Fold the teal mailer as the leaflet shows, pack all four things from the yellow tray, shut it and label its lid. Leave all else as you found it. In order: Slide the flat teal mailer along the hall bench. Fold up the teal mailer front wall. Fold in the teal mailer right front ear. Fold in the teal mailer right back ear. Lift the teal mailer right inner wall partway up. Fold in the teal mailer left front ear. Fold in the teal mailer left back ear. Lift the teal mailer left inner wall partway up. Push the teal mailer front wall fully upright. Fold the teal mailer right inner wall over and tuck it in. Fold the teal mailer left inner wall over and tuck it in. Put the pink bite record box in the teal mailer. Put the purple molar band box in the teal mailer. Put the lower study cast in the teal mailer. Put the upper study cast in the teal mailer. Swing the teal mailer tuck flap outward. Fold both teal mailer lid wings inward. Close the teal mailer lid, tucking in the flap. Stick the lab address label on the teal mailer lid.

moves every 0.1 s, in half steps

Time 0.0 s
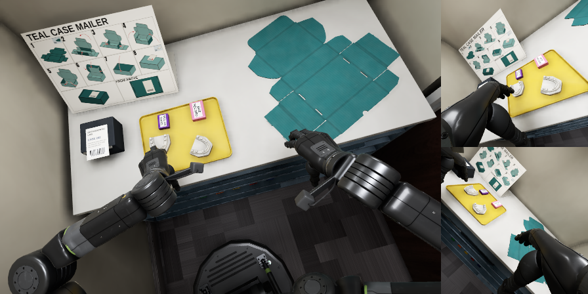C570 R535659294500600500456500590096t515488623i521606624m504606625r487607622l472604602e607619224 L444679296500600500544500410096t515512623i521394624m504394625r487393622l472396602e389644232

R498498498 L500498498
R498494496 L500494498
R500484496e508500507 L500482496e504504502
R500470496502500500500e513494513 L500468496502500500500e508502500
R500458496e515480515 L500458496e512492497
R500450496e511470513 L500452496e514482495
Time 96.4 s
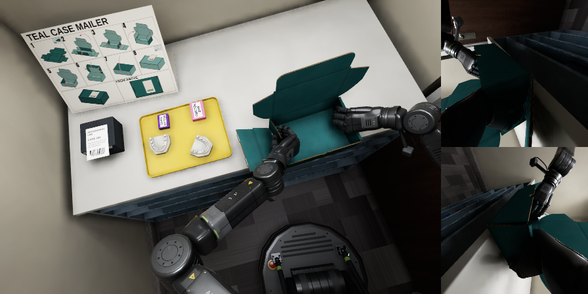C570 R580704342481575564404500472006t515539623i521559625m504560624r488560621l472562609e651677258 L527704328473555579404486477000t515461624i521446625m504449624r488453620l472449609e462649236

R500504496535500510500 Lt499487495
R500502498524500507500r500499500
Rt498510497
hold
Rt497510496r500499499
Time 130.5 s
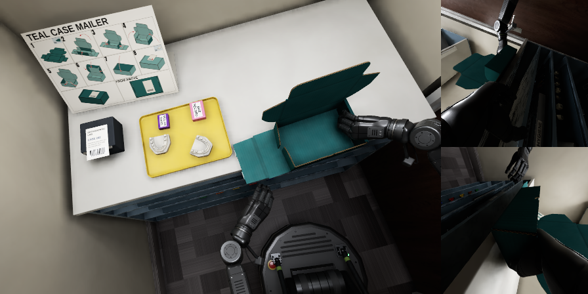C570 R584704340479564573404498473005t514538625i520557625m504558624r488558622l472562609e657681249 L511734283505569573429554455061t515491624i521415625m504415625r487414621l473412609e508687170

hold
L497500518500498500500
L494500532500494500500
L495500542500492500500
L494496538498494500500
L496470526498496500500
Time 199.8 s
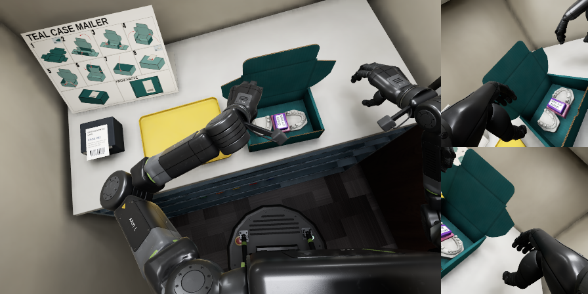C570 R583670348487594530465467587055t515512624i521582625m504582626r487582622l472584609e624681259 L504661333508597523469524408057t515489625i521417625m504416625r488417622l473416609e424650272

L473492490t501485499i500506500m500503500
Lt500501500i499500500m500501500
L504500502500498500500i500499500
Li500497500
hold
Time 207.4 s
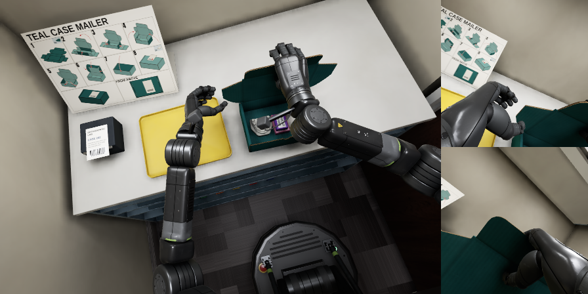C570 R523655361486567572486426566054t515511624i521580625m504581626r487581622l472584609e607657287 L481667347569547555563500422042t515482624i521425626m504424625r488423622l473422609e459664224

R507510484539502510500t500502500i500502500m500501500r500501500l500500501e519528485
R505512488541502510500e513526483
R506512492537500510500t500499500i500504500m500504500r500504500l500502500
R506512496531500508500l501502500
R504512498526502506500t501495500i500505500m500505500r500505500l501505499
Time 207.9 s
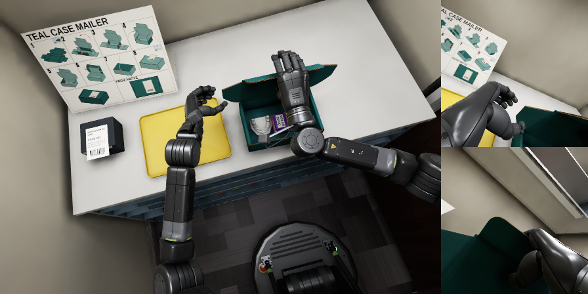C570 R523655359482543589491410542059t514511624i521584625m504584626r487585622l473588609e611663283 L481667347569547555563500422042t515482624i521425626m504424625r488423622l473422609e459664225

R504512500524502507500t501495500l500504499
R504514500522502507500t501494500i500504500m500504500r500504500l500502500
R504514498520500507500t501493500i500503500m500504500r500504500l500501500
R504514498520500507500t500493500i500504500m500504500r500504500l501500500
R506514498518500507500i500504500m500504500r500504500l501503498
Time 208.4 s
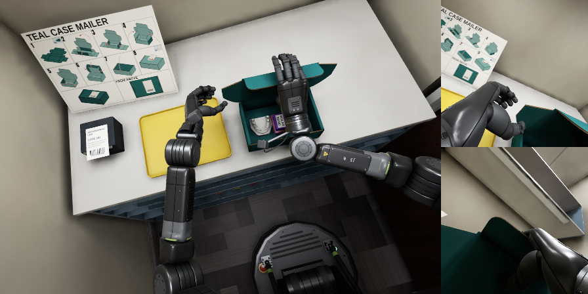C570 R523657358481526595494403525075t515501624i521590625m504590626r487591622l473590609e610664282 L481667347569547555563500422042t515482624i521425626m504424625r488423622l473422609e459664224

R506516498516502505500i500504500m500504500r500504500l500504498
R504516498514502505500t500498500i500504500m501504500r500504500l500505498
R504516500514500505500t500497500i500505500m501505500r500505500l500505498
R504516500512500505500t500496500i500505500m500505500r500505500l499510495
R504516500508500504500t500496500i500504500m500504500r500504500l499507497
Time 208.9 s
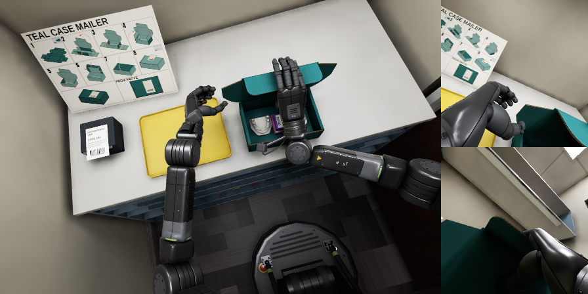C570 R523661358481515597497401514087t515496624i521598625m504597626r487598622l473598606e608665281 L481667347569547555563500422042t515482624i521425626m504424625r488423622l473422609e459664224

R504518500506500504500t500496500i500504500m500504500r500504500l498508496
R504518502t500496500i500504500m500504500r500504500l498508495
R504520502t500496500i500504500m500505500r500504500l498507495
R504520504t500497499i500503499m500504499r500504500l499505496
R504520506t500497499i500503499m500504500r500505500l499505496
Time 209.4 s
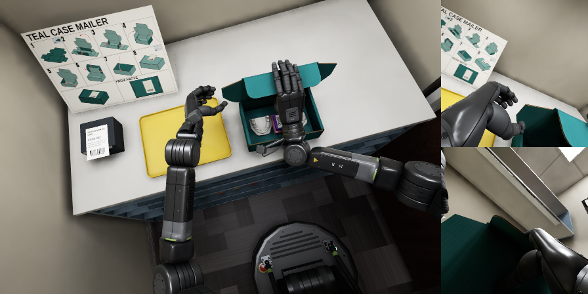C570 R523666358480513597497401512096t515489623i521602625m504604625r487604622l472606601e606666279 L481667347569547555563500422042t515482624i521425626m504424625r488423622l473422609e459664224

R504498506m500503500
R504462504
R504432502
R504420500l499502498e517480521
R515432489500500500500t500504501i500499500r501497500l500499501
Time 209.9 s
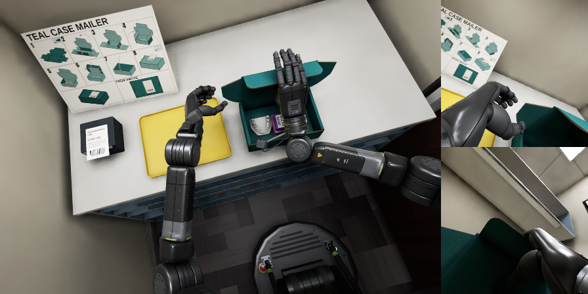C570 R523654359480513597497401513096t515488623i521606624m504606626r487607622l472606601e608664282 L481667347569547555563500422042t515482624i521425626m504424625r488423622l473422609e459664224

R534460474t500509502i500497501m500498500l500498501
R552486465t500513503i500494502m500496500r500495500l500498501
R560494464t500501501i500496501m500498500r500499500l500498501
R560494466t500500499i500495501m500496500r500496500l500497502
R558496470t500498499i500499500m500496500r500496500
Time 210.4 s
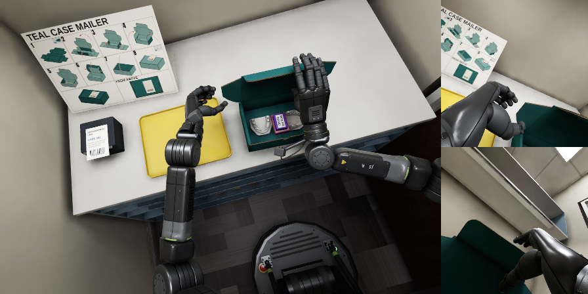C570 R536651350481513597497401513089t515495625i521596627m504602625r488601622l472603603e622667281 L481667347569547555563500422042t515482624i521425626m504424625r488423622l473422609e459664224

R557496480500500502500m500496500l501494503
R558498492498500504500i500504498m500495500r500496500l500497501
R558498498493500508500t500501499i500499498m500495500r500496500l500498501e548498495
R554500503483500517500t500503500i500502499m500495500r500496500l500499501e542498493
R546498503476498526500t500504500i500508498m500495500r500496500l500495503
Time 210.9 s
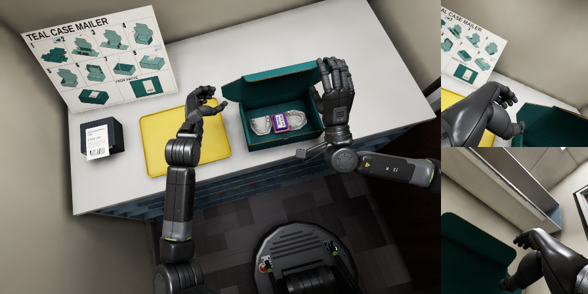C570 R550651349479520596505402521082t515498625i521596626m504594625r488595622l472598606e635667279 L481667347569547555563500422042t515482624i521425626m504424625r488423622l473422609e459664224

R540498504472498530500t500504500r500497500l500498501
R532498500472498528500t500509501i500495500r500497500l500496502
R530498500472498528500t500501500i500497500m500498500r500499500l500499500
R526498498472498528500t500502500i500494500m500498500r500498500l500497501
R526496500472498530500i500498498l500498501e512502495
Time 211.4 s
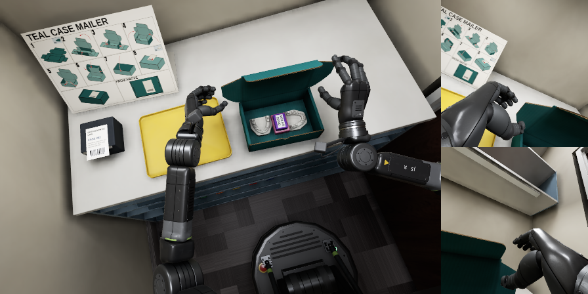C570 R557652350470536588528415544073t515504625i521593628m504590625r488591622l472593608e640669275 L481667347569547555563500422042t515482624i521425626m504424625r488423622l473422609e459664224

R524496499472498528500m500498500r500497500l500498501
R524496501470498528500i500499498
R524498501470498528500t500501500i500501499l500498501
R524496501472496528500t500512500i500499501m500496500r500499500
R522496501472496528500t500499500i500500499m500498500r500499500l500498501
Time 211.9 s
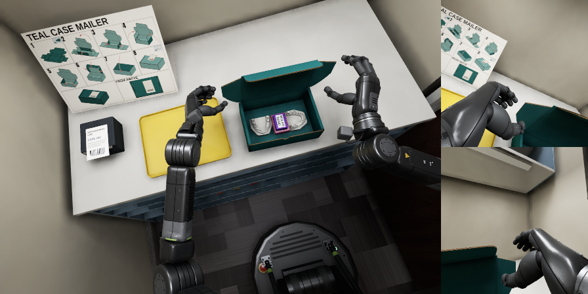C570 R562652350457548576545438565064t515510625i521592626m504587625r488589622l472591609e643670274 L481667347569547555563500422042t515482624i521425626m504424625r488423622l473422609e459664224

R522496501472496528500t500499500i500498500r500498500e516494499
R522496501472496528500t500497499i500499499m500499500l500498500e518492501
R524494501472496528500i500496500e520492501
R522496501472494528500t500502500m500498500r500498500l500499500
R522496503472494528500t500502500i500499500m500499500
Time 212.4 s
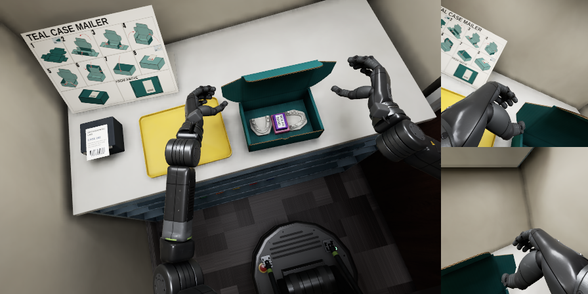C570 R566652350441553561553469579063t515508624i521587625m504585626r488586622l472588609e647668273 L481667347569547555563500422042t515482624i521425626m504424625r488423622l473422609e459664224

R524498505472492526500t500510500i500496500m500497500r500497500l500498500
R524498505472492526500t500501500i500498500m500498500
R526504504474488526500t500502500i500495500m500496500r500496500l500496500
R526512506477482523500t500501500i500499500m500499500
R523524519483478517500t500512499i500495500m500497499r500496500l500496500
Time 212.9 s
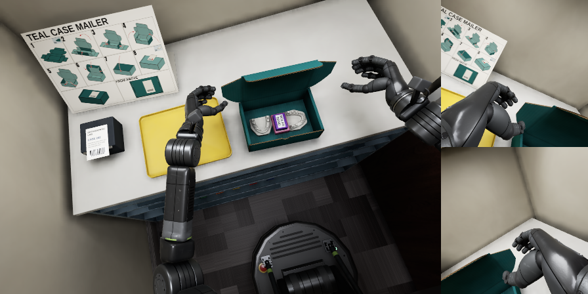C570 R572654351424550542547499588054t515513625i521583625m504582626r488582622l472583609e655666271 L481667347569547555563500422042t515482624i521425626m504424625r488423622l473422609e459664224

R516536535491476513500t500503500m500496500r500497500l500497500e540478496
R509552552498476506500t500503500i500495500m500495500r500495500l500495500e528480500
R502564564504474502500i500495500m500495500
R499554554506480500500t500503500i500498500m500499500
R500530528506490500500t500511498i500495499m500498499
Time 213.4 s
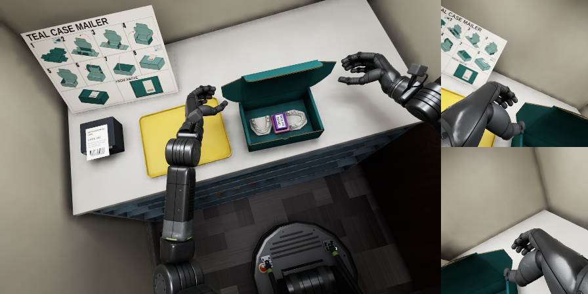C570 R573667363415547526530501596042t515520624i521577625m504576625r488577622l472578609e661661272 L481667347569547555563500422042t515482624i521425626m504424625r488423622l473422609e459664224

Rt500501500i500498500m500499500
R500498496t500497500
hold
hold
hold
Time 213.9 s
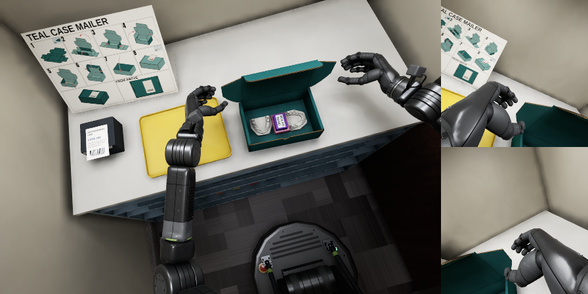C570 R573667363416547526529500596041t515519624i520575625m504575625r488576622l472578609e661661272 L481667347569547555563500422042t515482624i521425626m504424625r488423622l473422609e459664224

hold
R498498498
R498496496
hold
hold
hold
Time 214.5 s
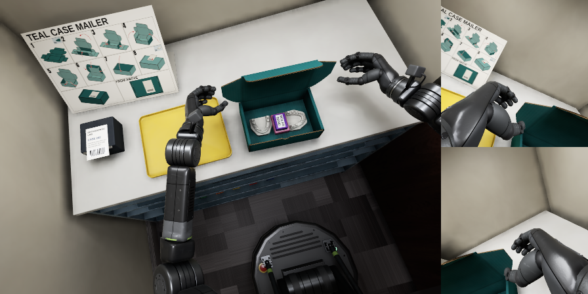C570 R572667363416547526529500596041t515519624i520575625m504575625r488576622l472578609e660662272 L481667347569547555563500422042t515482624i521425626m504424625r488423622l473422609e459664224

R487504525500492500500t500502500i500498500r500498500l500499500 L504504526500508500500t500498500i500502500m500501500r500502500l500501500
R473506548500486500500t500507499i500496499m500498499r500496500l500496500 L509508548500516500500t500492499i500505499m500502499r500505500l500504500
R461506542t500500501i501499500m500499500 L523508549t500496500i500503500m500504500
R455508517t500509499i500495500m500497500r500495500l500495500 L536508532t500491499i500505500m500503500r500505500l500505500
R454506495t500500501i500499501m500499501r500497500l500498500 L543504513t500501500i500501500m500501500l499501500
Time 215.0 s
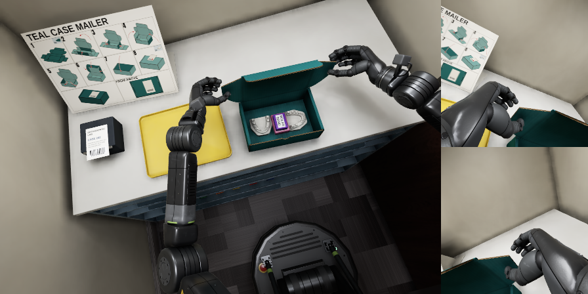C570 R565669370414547520523500597035t515523624i521572625m504574625r488572622l472574609e654659279 L485669356573547550557499418032t515476624i521429625m504428625r488429622l473426609e462661233

R459500488500504500500t500504500i500495500m500496500r500495500l500495500 L540498504502496500500t500498500i500505500m500505500r500504500l499505500
R463498488500510500500i500496500m500495500 L538498502500492500500t500499501l500504500
R467498490500516500500t500504500i500494500m500495500r500495500l500495500 L534498502500486500500i500504500r500505500l500505500
R477500491500524500500t500504500m500495500l500496500e455532487 L524500501500476500500t500497500i500504500m500505500l500504500
R490498493500530500500i500497500m500495500r500497500e453536481 L514498497500468500500t500495499m500501500
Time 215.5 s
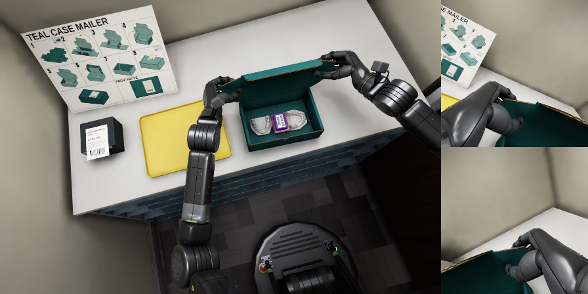C570 R556669369417547529533500594023t515528624i521565626m504567625r488565622l472567609e643666277 L494669357567547557565499424024t515473625i521435625m504433625r488435622l472432609e469666234

R498498492500536500500t500507498i500495498m500498499r500495500l500495500e447540477 L508498494500464500500t501485496i500508498m500504499
R499498490500540500500t501514496i500492498m500498499l500499500e438540474 L506498492500460500500t500499500i500501500m499500500
R499498488502542500500t502516495i500492498m500498499l500498500e436534476 L503498488500458500500t501494498i500503499m500502499r500505500
R499498486502542500500t502513496l500498500 L503498488500458502500t501489497i500504499m500503500e572534502
R499498486500542500500t501510497i500497499m500497499r500498500l500498499e439518486 L507500488500458502500m500503499e556522505
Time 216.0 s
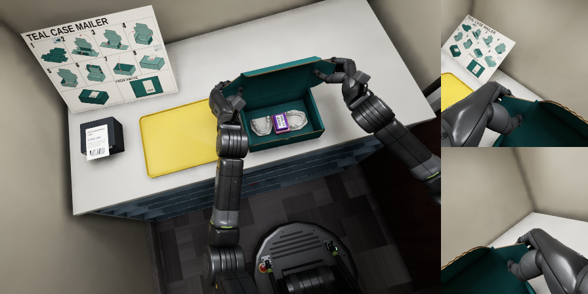C570 R556669367431547555562500579009t515536623i521556623m505563624r488560622l472566610e629675272 L494669356545547576586499449013t515467623i521441624m504437624r488439622l473433609e486677233

R499498486500542500500t501507498i500499500m500499500l500497499e450502501 L507498488500458500500i500504499m500503500r500502499e537508508
R497498486500542500500t500504499i500501500r500498500l500498500e461488514 L507498488500458500500t501492498i500501500r500502500l500502500e523500513
R495498486500538500500t500502500i500502501l499499500e461486516 L509498489500460500500t500496499l500501500e513492519
R495496488500518500500t500501500i500501500r500500499l499500500e481492509 L507496492500480500500t500499500i500499500m500499500r500500501e487488513
R496494492500496500500t500501500i500499500r500501500l500500499 L506494496500504500500t500499500m500499500e460484502
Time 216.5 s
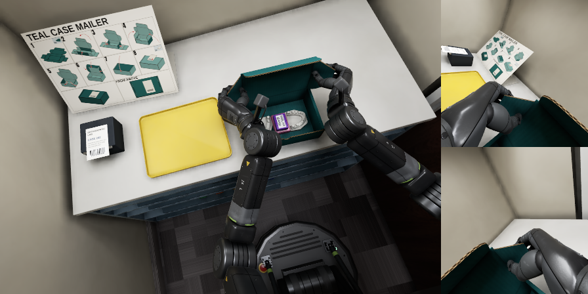C570 R556669365450547573582500557009t515536623i521557624m505562624r488559622l473567609e619674273 L495669354520547586598500478009t515465623i521443624m504440624r488441622l473432609e490677236

R498492494500482500500t500499500i500500499m500501500r500502500l500501500 L506492496500518500500t500501500i500499500m500498500r500499500l499499500e453486493
R498490494500478500500t500501500i500499500m500500499r500500501l500499500 L506488496500522500500t500499500i500501500m500500499r500500499l500501500
R500488492500476500500t500500499i500501500m500501500r500501500l500499500 L506486494500524500500t500501500i500499500m500499500r500499499l500500499
R502488492498476500500t501499499i500502500m500502500r500502500l501500500 L502486494500524500500t500502500i500498500m500498500r500498500l501499500
R511488491498480500500t501490500i500510501m500508501r500509499l501505500 L493488488500520500500t501509500i500490501m500491501r500490500l501494500
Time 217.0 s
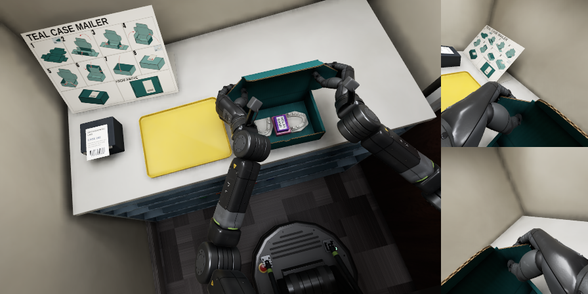C570 R555668364439547564573499569009t515536623i521556623m505563624r488561622l472568609e627673274 L496668353533547582593500463011t515466623i521442624m504438624r488440622l472431609e480674234

R523488491500486500500t500493501i500506501m500503501r500507500l500502500 L483488483500516500500t500504500i500495501m500498501r500493500l500498500
R537492490t500494501i500506501m500502500r500507500l500504500 L468492474t500505501i500494501m500496501r500493500l500497500
R545494489500498500500t500499501e548498491 L462494472t500503501i500496501
R533496490l500502500 L473498480l500499500
Rt500499501i500503501m500501501l500499500 Lt500502500i500497500l500502500
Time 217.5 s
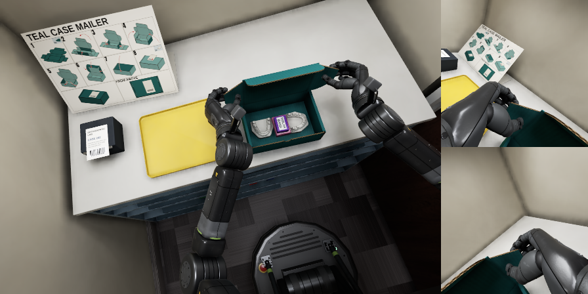C570 R563666361434547559566500575024t515528624i521565624m504567624r488570622l473574609e638673272 L490666348540547578589500454028t515474624i521432625m504432625r488430622l473426609e472672228

Rt500498501m500502501 Lm500499500
Ri500503501 Li500499500
Rt500498500i500502500
R499496490t500500499i501500500m500499500r500498500l500498500 L503496490t500498500m500501500r500501499l500501500
R501496478t500501500i500499500 L509496477500498500500t501493499i500502500m500502500
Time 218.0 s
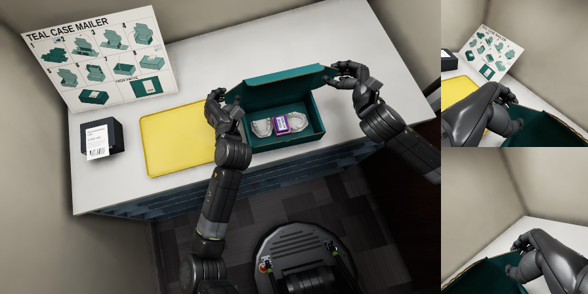C570 R563666361434547558566500575028t515525624i521568625m504569625r488570622l473572609e638673272 L490666347540547578589500454030t515475624i521431625m504431625r488430622l473428609e472672227

R498496468500502500500t500501500m499500500r500496500l500496500 L514494467500494500500t500499500i500501500m500501500r500503500l500503500e501510482
R494498464500506500500t500507499i499497499m500499500r500497499 L520496467502492500500t500494498i500504499m500502499r500501500
R484498465500512502500t501517496i500491498m500496499r500496499l500496500 L526498472502488500500t500494498i500504499l500505500
R476500469500518502500t503528490i500485496m500492498r500494498 L533500480500482500500t500493498i500504499m500503499r500502499l500504500
R470500476500522500500t503524490i500487496m500492497r500495498l500496500 L539498488500478500500t501495499i500503500m500504499r500502500
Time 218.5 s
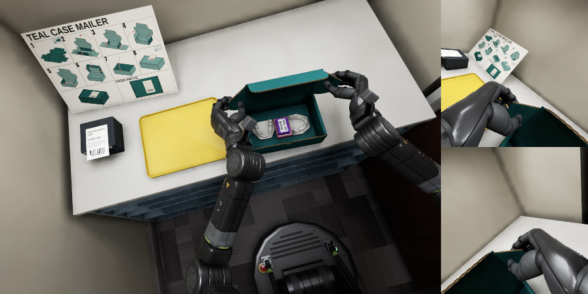C570 R561666354439547563572500569005t516542620i521559624m504564624r488568622l473567609e633676269 L494666341533547582593500463018t515467622i521436624m504432625r487431622l473434609e476677225

R467500480500522500500t503521489i499487495m500492497r500495498l500495500 L542498493500478500500t500496500i500502500
R461498482500518502500i499485494m500492497r500495499e440504502 L546498501500482498500t500496499r501502500l500501500
R461498486500514502500t502517491i499484493m500491497l502497499e446498503 L542498505500484498500t500496499i500503499m500504499l500502500
R465498490500508500500i499482493m501490497l502498499 L536498506t501495499i500505499m500505499r500503499l500501500
Rt502517491i499480492r501497500l501499500 L522498505502496500500t501495499i500507498l501501500
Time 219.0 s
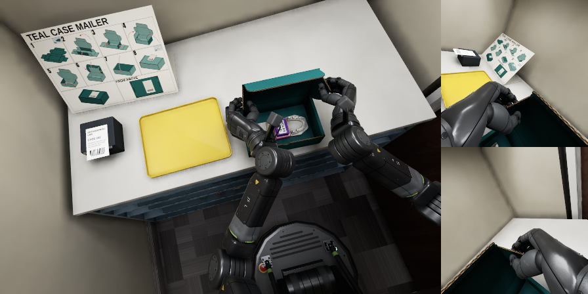C570 R554666351449547572582500558000t517548619i521560624m504561623r487562620l473561609e620677269 L502666340520547586597500477010t516460621i521435625m504436624r488432621l472436609e488680230

Ri499481492m501493498 Lt500495499i500508499m500503500
R492498496500498502500t501516492i499482493m500494498r500498500 Lt500498499r500501500
Rt500514493i499483493m500495498r500498500l500499500 L504498500500502500500t500499500m500502500l500501500
R494500496t500510496i500487496m500496499 Lt500497500i500509498m500502500
Rt500507497i500489496m500497499 Lt500495499m500502500r500501500
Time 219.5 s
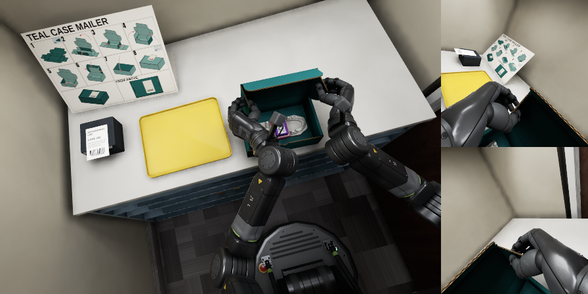C570 R553666351450547573582500557000t517547620i520560624m504560624r488560621l472560609e619677268 L503666341519547586598500479005t516458621i521436625m504440624r487434621l473437609e489680230

R494500496500498500500t499505498i500490497m500498500l500499500 Lt500493498i499510497m500503499l500501500
Rt499503499 Lt500492497i499512497m501504499r500501500
R496500498t499502499m500499500 Lt500492497r500501500l500501500
Rt499502499i500491497 Lt500493498l500501500
Rt499502499m500501500 Lt500495498r500501500
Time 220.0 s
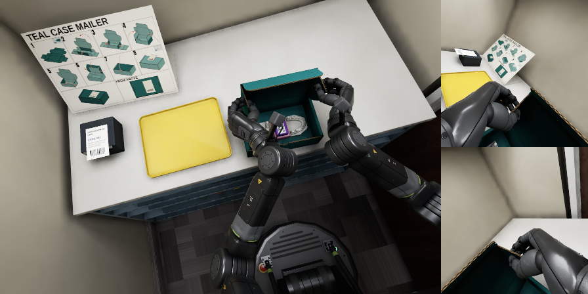C570 R553666351450547573582500557000t517545620i521560625m504560624r488559621l472559609e619677268 L502666341519547586598500479003t516456621i521437626m504440625r487435621l473439609e489680230

Rt498502499i500492497 Li500511497l500501500
R493502488500500500500i500491497m500499500 L506502492500504500500t500496498i500510497
R488506469500502500500t498502500i500492498m500497499 L500506472500506500500m500503499r500501500l500501500e480506475
R487512453t499502500 L499514458500506500500t500496499e475510459
R493520446i499492498 L503520452500506500500m500503499l500501500e479514453
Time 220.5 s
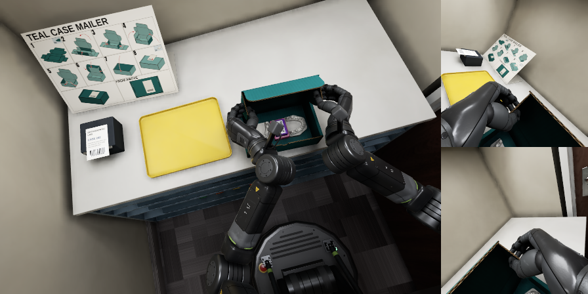C570 R552667345451547573583500556002t516543622i522560625m504559624r488559621l472559609e618679266 L502668335520547586597500477003t516457622i521438625m504441624r487437621l472440609e486681226

R501528452502496502500t500505498i499491497m500499500 L507528455502506498500t501495498
R503538458504494502500 L510538461504506498500t501494498l500501500
R504542464504494504500m500498500 L510542467504506498500
R504548466502494504500e534516470 L510546471504508500500l500501500
R502552472502492504500i499492498m500499500 L509550475504508498500
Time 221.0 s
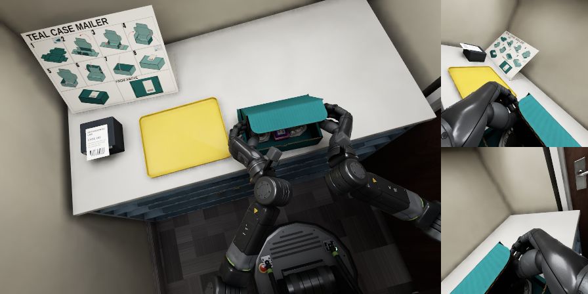C570 R554676335447543573581500558001t516543622i521560625m504558624r488559621l472559609e625684258 L503677326524543587596500473002t516457622i521439625m504442624r487437621l472441609e484685213

R501554478504490504500 L509552479506508498500m500501500l500501500e489506453
R499544484 L507542486504508498500e492502464
R498526492 L508526494t501493497l500501500e495500482
L504510502
R496506502
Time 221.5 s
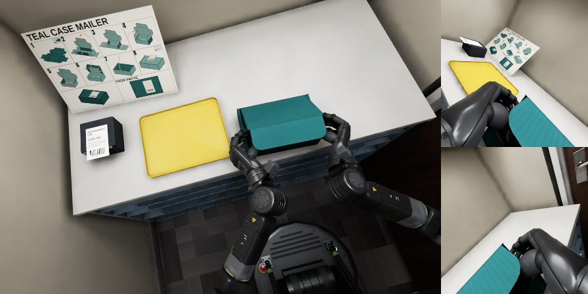C570 R554683332444540573579500561002t516542622i521560625m504558624r488559621l472559609e630686253 L503683323528540587595500470002t516458622i521439625m504442624r487437621l472442609e482686205

Rt501507497 Ll500501500
Rt501505498i500494498m501500500
Rt500502499i500498499m501500500
Rt500499500i500501500m500501500r500501500l500501500
Rt500499500i500501500m499502500r500502500l500502500
R498502502500498500500t500498500i500502500m499502500r500503500l500503500
Rt500497500i500502500m500503500r500503500l500503500 L506502504
